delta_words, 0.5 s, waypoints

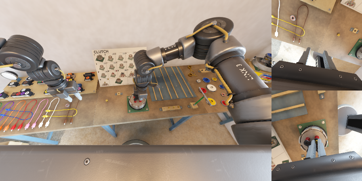R 33 526 318, 0 100 0, 14 0 -99, 9. L -345 445 262, 0 100 0, 98 0 22, 43. Base. Head 0 54. Camera 638, 0 81 58, 100 0 0

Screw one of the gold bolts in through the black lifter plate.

R right 1 cw 59 close 9 L right 0 B500500500
